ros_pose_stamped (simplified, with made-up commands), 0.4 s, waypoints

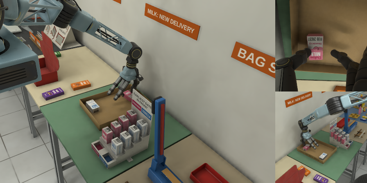R 810 214 61, -6 1 -100, -100 0 6, 55, tips 0 -40 176, 30 122 159, 0 38 178, -30 125 157. Camera -39 -698 925, 59 57 -57, 73 -67 8
pose: {position: {x: 0.8096, y: 0.2136, z: 0.0608}, orientation: {x: 0.706, y: -0.707, z: -0.025, w: 0.020}}
gripper: {position: 0.0553}
thumb: {thumb_x: 0.0000, thumb_y: -0.0404, thumb_z: 0.1758}
index: {index_x: 0.0303, index_y: 0.1225, index_z: 0.1590}
middle: {middle_x: 0.0000, middle_y: 0.0383, middle_z: 0.1784}
ring: {ring_x: -0.0303, ring_y: 0.1245, ring_z: 0.1571}

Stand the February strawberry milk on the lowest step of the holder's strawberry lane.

pose: {position: {x: 0.8232, y: 0.2365, z: 0.0803}, orientation: {x: 0.706, y: -0.708, z: -0.026, w: 0.022}}
gripper: {position: 0.0547}
thumb: {thumb_x: 0.0000, thumb_y: -0.0399, thumb_z: 0.1758}
index: {index_x: 0.0303, index_y: 0.1254, index_z: 0.1562}
middle: {middle_x: 0.0000, middle_y: 0.0381, middle_z: 0.1784}
ring: {ring_x: -0.0303, ring_y: 0.1249, ring_z: 0.1574}
